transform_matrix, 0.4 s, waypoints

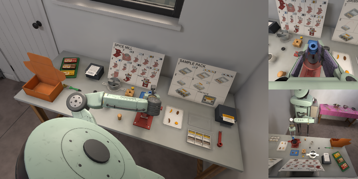R 744 -45 225, 80 18 -57, 22 -97 0, 25. Base. Camera 60 -94 1004, 65 15 -74, 30 -95 7
matrix: 0.554 0.225 0.802 0.744 0.132 -0.974 0.182 -0.045 0.822 0.005 -0.570 0.225; gripper: 0.025
base: 0.000 0.000 0.000

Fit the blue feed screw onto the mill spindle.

matrix: 0.553 0.231 0.800 0.744 0.127 -0.973 0.193 -0.045 0.823 -0.005 -0.568 0.191; gripper: 0.015
base: 0.001 0.000 0.000
